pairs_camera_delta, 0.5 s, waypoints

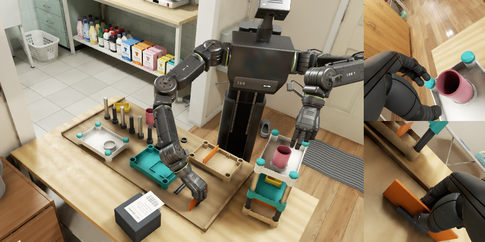R 65 283 1154, 7 84 53, 83 24 -50, 0, tips 13 33 104, 18 44 105, 6 43 105, -8 34 54, -18 33 48. L 356 61 971, -6 80 60, 38 -54 75, 40, tips 13 -13 104, 20 -65 105, 5 -66 106, -9 -34 56, -18 -33 50. Base. Camera 1796, 6 -79 -61

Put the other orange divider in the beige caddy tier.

R: position x=+12 y=-35 z=-6 thumb thumb_x=+7 thumb_y=+41 thumb_z=-29 index index_x=-3 index_y=-19 index_z=-10 middle middle_x=-3 middle_y=-21 middle_z=-14 ring ring_x=+0 ring_y=+0 ring_z=-3 little little_x=+0 little_y=+1 little_z=-3 | L: position x=+0 y=+0 z=+0 thumb thumb_x=+0 thumb_y=+1 thumb_z=+0 index index_x=+0 index_y=+0 index_z=+0 middle middle_x=+0 middle_y=+0 middle_z=+0 ring ring_x=+0 ring_y=-1 ring_z=-1 little little_x=+0 little_y=+0 little_z=+0 | base forward=+0 left=+0 turn_left=+0.0
